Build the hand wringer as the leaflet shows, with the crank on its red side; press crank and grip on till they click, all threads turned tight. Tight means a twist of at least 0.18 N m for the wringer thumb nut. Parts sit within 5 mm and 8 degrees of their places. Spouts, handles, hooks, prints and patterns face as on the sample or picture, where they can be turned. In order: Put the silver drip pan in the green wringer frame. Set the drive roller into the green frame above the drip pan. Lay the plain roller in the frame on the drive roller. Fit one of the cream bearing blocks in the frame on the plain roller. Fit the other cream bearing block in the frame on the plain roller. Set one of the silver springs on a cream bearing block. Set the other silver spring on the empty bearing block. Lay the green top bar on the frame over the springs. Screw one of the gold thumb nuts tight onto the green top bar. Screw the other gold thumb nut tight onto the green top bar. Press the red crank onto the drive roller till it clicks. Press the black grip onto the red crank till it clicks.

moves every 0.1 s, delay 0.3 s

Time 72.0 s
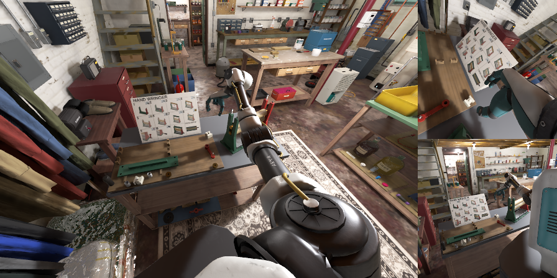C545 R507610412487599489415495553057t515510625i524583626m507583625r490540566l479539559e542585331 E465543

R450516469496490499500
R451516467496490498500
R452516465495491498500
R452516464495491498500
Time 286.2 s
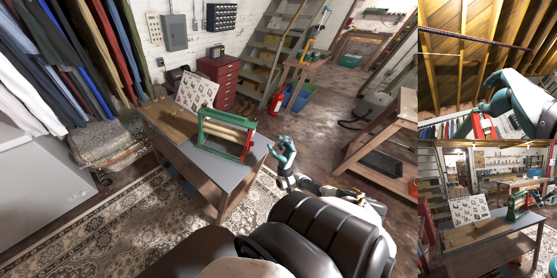C545 R576609354427449546564426519040t515519624i524574626m506575625r490541566l479539560e601598279 E465543

R495500492504496520500
R495500493504495520500
R495500494505495520500
R495500494505495520500
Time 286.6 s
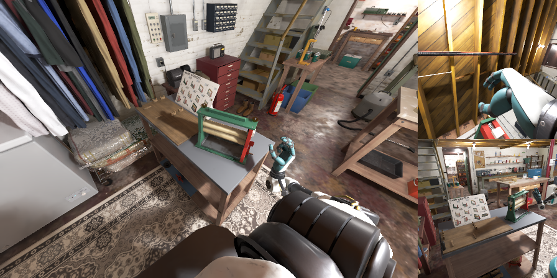C545 R576606350443428539582446520040t515519624i524574626m506575625r490541566l479539560e597604276 E465543

R494501494505495520500
R494501494505495520500
R494501495505495519500
R495501496506495519500
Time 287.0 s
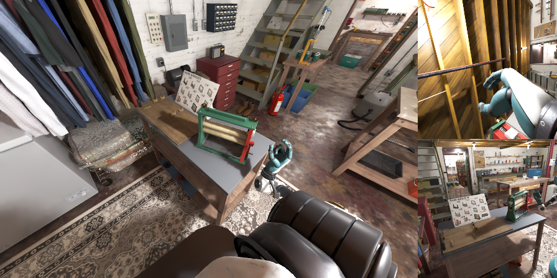C545 R576605348460414532591466523040t515519624i524574626m506575625r490541566l479539560e592611274 E465543

R494502497507495519500
R494503498507494519500
R494503499507494519500
R494503500508494519500
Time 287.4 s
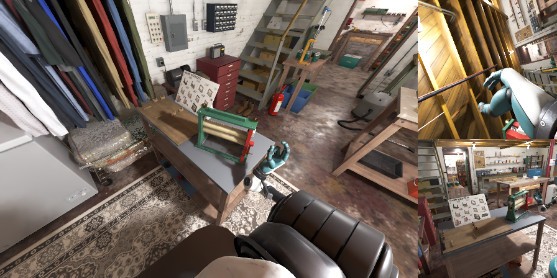C545 R575605345486404523596493529040t515519624i524574626m506575625r490541566l479539560e587616272 E465543

R494503500508495518500
R494504500508495518500
R494503500508494519500
R494503500508494519500
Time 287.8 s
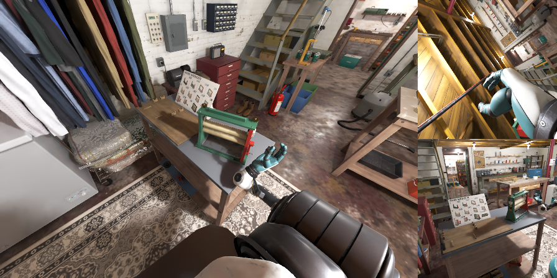C545 R574606344511402513592516537040t515519624i524574626m506575625r490541566l479539560e580621272 E465543

R494503500508495518500
R494504500508495518500
R494503501509495518500
R493503501509495519500
